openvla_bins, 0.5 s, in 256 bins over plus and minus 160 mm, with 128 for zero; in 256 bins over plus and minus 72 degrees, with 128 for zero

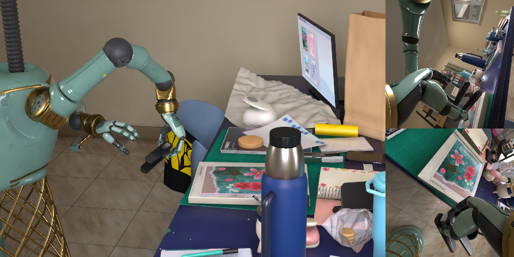R -77 60 1814, -46 79 41, 78 58 -23, 15, tips 13 24 104, 17 51 105, 3 52 105. L -177 44 1795, 79 61 -9, -30 50 81, 72, tips 13 3 105, 18 -82 105, 4 -82 105. Camera 773, -3 -94 -34

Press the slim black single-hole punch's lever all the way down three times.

123 122 140 133 130 132 0 128 128 128 128 128 128 128 128 128 128 133 124 132 130 126 228 128 128 128 128 128 128 128 128 128
